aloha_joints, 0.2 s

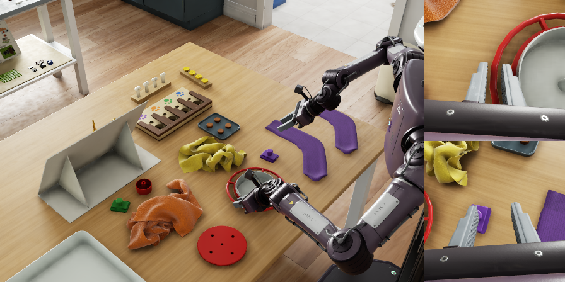R joints 8 73 -29 135 -41 -57 -68, 463 -259 936, 71 -7 -70, -10 -100 1, 40. L joints 48 44 -77 99 -22 -34 -102, 572 71 836, 62 -34 -71, -48 -88 0, 16. Torso joints 741. Base. Camera 419 1263 2112, 15 -75 -64, -98 -20 0
[0.834, 0.767, -1.338, 1.729, -0.385, -0.598, -1.787, 0.15, 0.139, 1.270, -0.501, 2.353, -0.711, -0.996, -1.192, 0.36, 0.741, 0.000, 0.000, 0.000]

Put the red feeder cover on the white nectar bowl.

[0.850, 0.778, -1.316, 1.756, -0.432, -0.607, -1.757, 0.15, 0.260, 0.999, -0.569, 2.270, -0.847, -1.121, -1.261, 0.00, 0.741, 0.000, 0.000, 0.000]
